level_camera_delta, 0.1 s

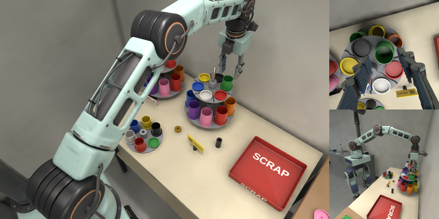R 222 637 695, 7 100 7, 73 0 -68, 53. Base. Camera 905, -5 78 62, 100 6 0

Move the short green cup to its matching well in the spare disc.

R500502500 B500500500
